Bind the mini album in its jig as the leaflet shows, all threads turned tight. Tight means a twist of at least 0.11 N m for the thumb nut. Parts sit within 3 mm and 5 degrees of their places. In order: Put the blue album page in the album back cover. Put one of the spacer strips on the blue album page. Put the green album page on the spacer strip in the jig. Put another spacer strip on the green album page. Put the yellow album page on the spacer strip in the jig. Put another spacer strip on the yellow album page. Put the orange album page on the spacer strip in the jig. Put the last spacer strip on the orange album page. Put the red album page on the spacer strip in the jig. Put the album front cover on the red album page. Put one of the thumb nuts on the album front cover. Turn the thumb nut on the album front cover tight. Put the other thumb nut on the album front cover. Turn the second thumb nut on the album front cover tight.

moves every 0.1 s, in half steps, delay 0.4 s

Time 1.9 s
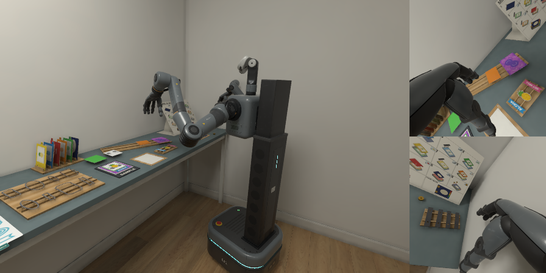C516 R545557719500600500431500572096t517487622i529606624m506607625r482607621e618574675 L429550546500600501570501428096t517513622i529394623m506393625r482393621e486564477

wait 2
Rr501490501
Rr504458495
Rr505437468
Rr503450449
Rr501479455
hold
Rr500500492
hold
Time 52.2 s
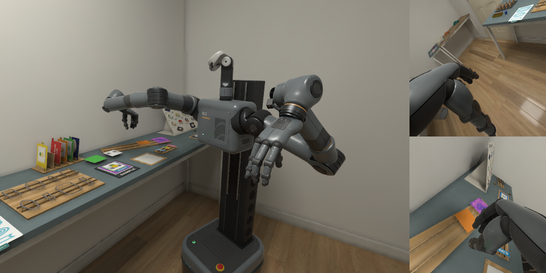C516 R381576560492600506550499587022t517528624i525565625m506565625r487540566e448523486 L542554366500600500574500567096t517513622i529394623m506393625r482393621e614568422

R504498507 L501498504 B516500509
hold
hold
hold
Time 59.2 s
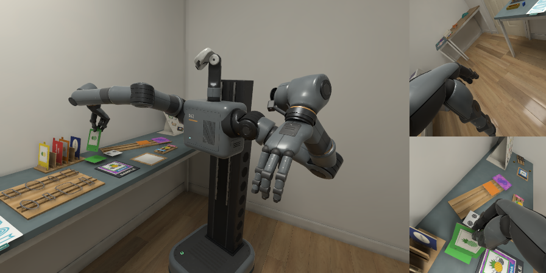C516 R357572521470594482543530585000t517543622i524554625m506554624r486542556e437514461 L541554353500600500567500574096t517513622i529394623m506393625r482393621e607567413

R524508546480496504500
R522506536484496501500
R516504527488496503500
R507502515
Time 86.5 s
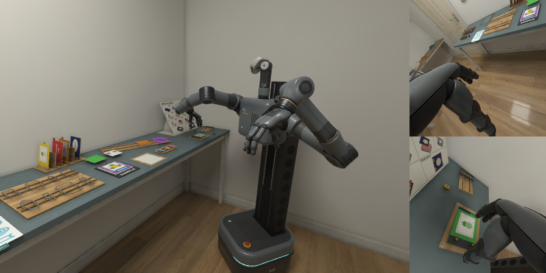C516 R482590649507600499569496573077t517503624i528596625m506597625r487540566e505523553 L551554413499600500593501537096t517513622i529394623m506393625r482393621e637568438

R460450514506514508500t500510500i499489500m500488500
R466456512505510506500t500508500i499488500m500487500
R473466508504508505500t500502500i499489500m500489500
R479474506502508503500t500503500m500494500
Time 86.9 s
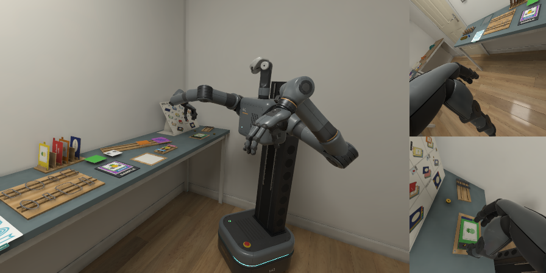C516 R470575653500600505579497562044t517520624i527580625m506581625r487540566e500521560 L551553413499600500593501537096t517513622i529394623m506393625r482393621e637567439

R488484504t500502499i500498499m500499499
Rt501507499i500497499m500498499r500501498
R500500500t500501500i500499500m500499500r500500501
Rr500500501
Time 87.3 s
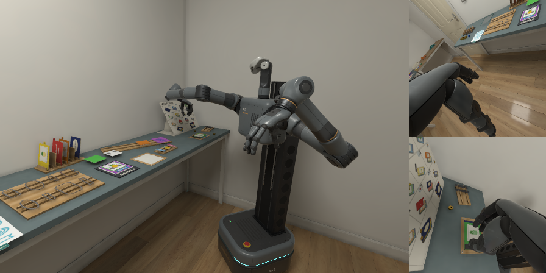C516 R464567655498600508583498556025t517526624i525568625m506568625r487540566e498520563 L552554413499600500593501537096t517513622i529394623m506393625r482393621e637567439

B500500501
B504500503
Rt500499500 B512500508
B521500511
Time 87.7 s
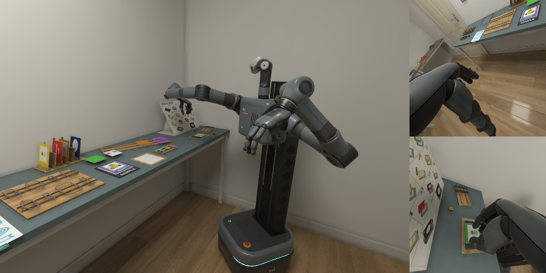C516 R463566655497600508583498555019t517530623i525565625m506566624r487540566e497520565 L551554413499600500593501537096t517513622i529394623m506393625r482393621e637567439

B530500512
B538500512
R496502501500500500500 B545500517
B551500523
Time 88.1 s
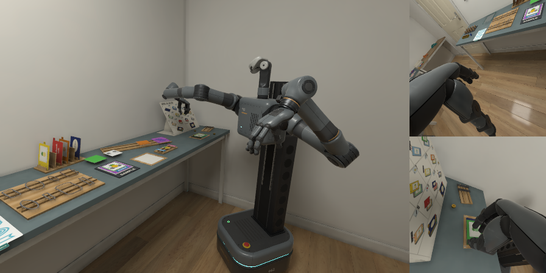C516 R455566648497600508581498559021t517528624i525565625m506566625r487540567e493520558 L554553409499600500591501540096t517513622i529394623m506393625r482393621e638567438

R499500498 B557500528
L501502497 B562500533
B565500537
R499500498 B568501541
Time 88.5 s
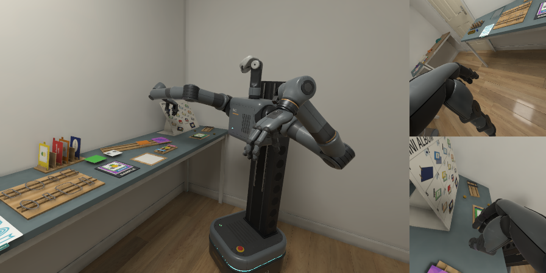C516 R435566632496600507577498564021t517528624i525565625m506566625r487540567e481520548 L548553400499600500589501546096t517513622i529394623m506393625r482393621e632567435

B570501544
B570501545
B569501544
L502500499 B567502545
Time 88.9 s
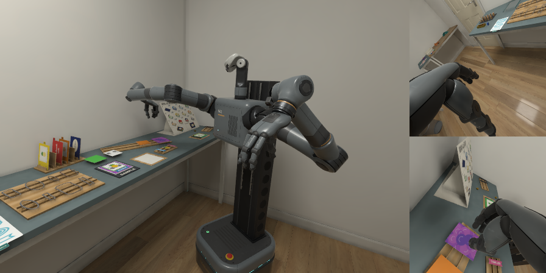C516 R399566598495600507569498573021t517528624i525565625m506566625r487540567e453520517 L540553382499600500582501557096t517513622i529394623m506393625r482393621e618568426

B565502544
B561501540
B556501535
B550501533
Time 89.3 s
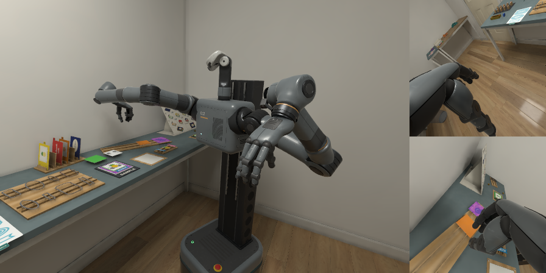C516 R368566558495600506558498581021t517528624i525565625m506566625r487540567e432520485 L536554362500600500574500567096t517513622i529394623m506393625r482393621e607568417

B542501530
B535500523
B527500518
R503500506 L499498504 B519500513
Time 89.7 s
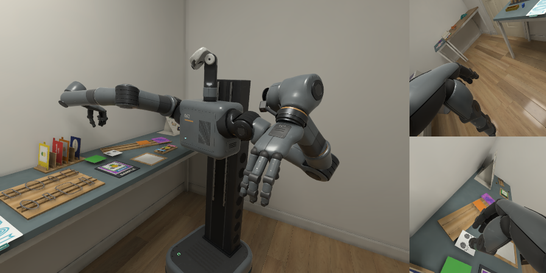C516 R348566526494600506550498586021t517528624i525565625m506566625r487540567e421520464 L535554348500600500567500574096t517513622i529394623m506393625r482393621e601568410

L498498502 B510500508
hold
hold
hold
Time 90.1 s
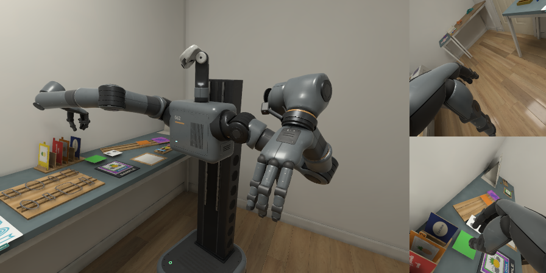C516 R338566505494600506545498589021t517528624i525565625m506566625r487540567e413520445 L536554339500600500563500578096t517513622i529394623m506393625r482393621e597568404

hold
R498500498
hold
hold
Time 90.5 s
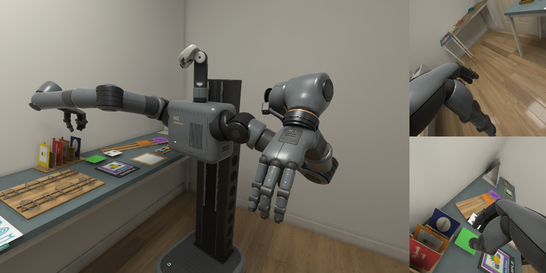C516 R337566503493600505544498590021t517528624i525565625m506566625r487540567e412520442 L536553338499600500562501579096t517513622i529394623m506393625r482393621e597567404

hold
hold
hold
R491496479503502506500
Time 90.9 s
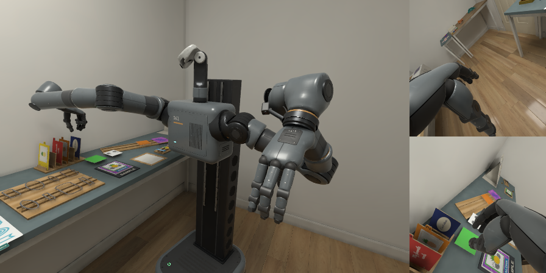C516 R337566503493600505544498590021t517528624i525565625m506566625r487540567e412520442 L536554338500600500562501579096t517513622i529394623m506393625r482393621e597567404

R484492456506506511500
R477490439508508515500e511512490
R470490430508508517500e507512493
R460494435508508517500e498516498
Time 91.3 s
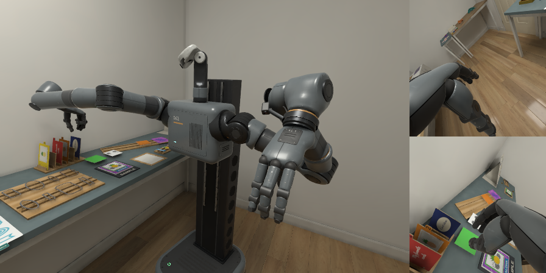C516 R337566503493600506544498590021t517528624i525565625m506566625r487540567e412520442 L536554338500600500562501579096t517513622i529394623m506393625r482393621e597567404

R454504450506506515500
R452516477503504510500
R456524500
R463524511
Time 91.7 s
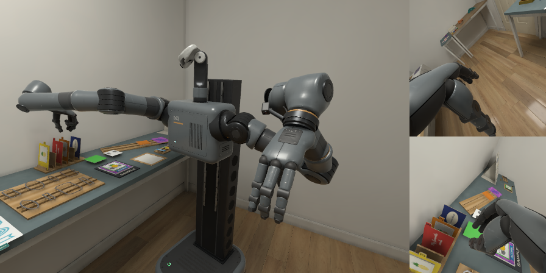C516 R331564489482598512549498587021t517528624i525565625m506566625r487540567e414523440 L536554338500600500562501579096t517513622i529394623m506393625r482393621e597567404

R471520510
R485510506
hold
R500498500
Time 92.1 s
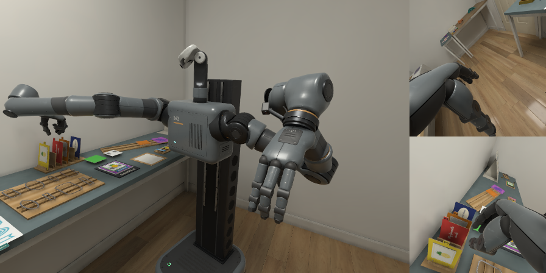C516 R320568486477596516552498586021t517528624i525565625m506566625r487540567e407528443 L536554338500600500562501579096t517513622i529394623m506393625r482393621e597567404

hold
R496502501t500503500i500497500m500497500
R482510501t500505500i500495500m500495500
R468522503500498502500t500501500i500499500m500499500e476526516
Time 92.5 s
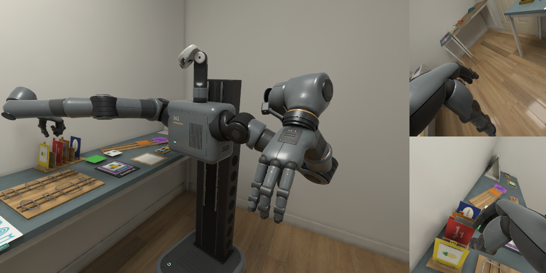C516 R318570487477596515552499586021t517528624i525565625m506566625r487540567e405529445 L536554338500600500562501579096t517513622i529394623m506393625r482393621e597567404

R464530503t500505499i500497499m500497499r500500499
R466534501t500502500i500499500m500498500r500499500
R473538498t500503499i500498499m500498499r500500499
R483540494t501505498i500497499m500497499r500500497
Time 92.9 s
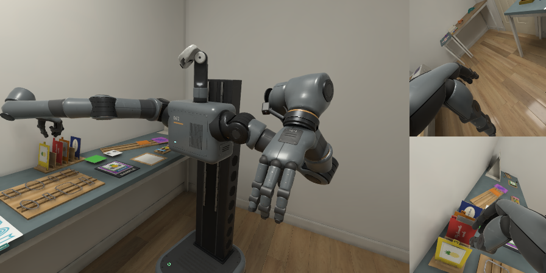C516 R315571486476596515551499586015t517531624i525562625m506562625r487540567e403530446 L536554338499600500562501579096t517513622i529394623m506393625r482393621e597567404

R489534495t500499500i500500501m500499500r500501500
R493526497t500498501i500501501m500500501
R498516498r500500502
hold
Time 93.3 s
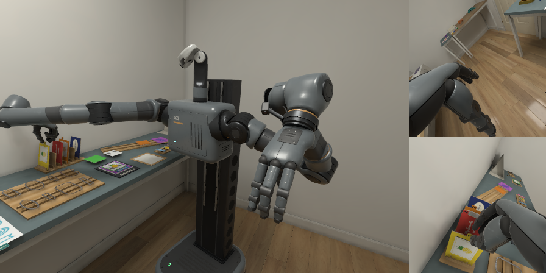C516 R308580486476596516551499586008t517535622i525559624m506560624r487540565e397537451 L536554338500600500562501579096t517513622i529394623m506393625r482393621e597567404

hold
hold
Re498490502
Re498482502
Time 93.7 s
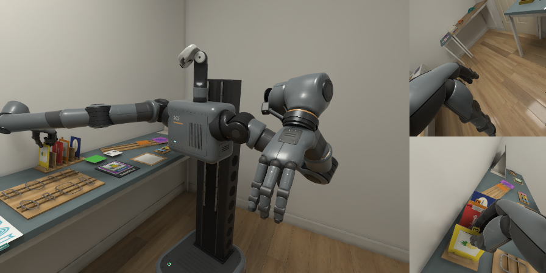C516 R308584486475596515551499586011t517533623i525560625m506560625r487540567e396539451 L536554338500600500562501579096t517513622i529394623m506393625r482393621e597567404

Re498476502
Rt500504500i500495500m500495500e498474502
Rt500505500e498476502
Rt500505500i499494500m500495500e498478502
Rt500504500i499494500m500495500e498478502
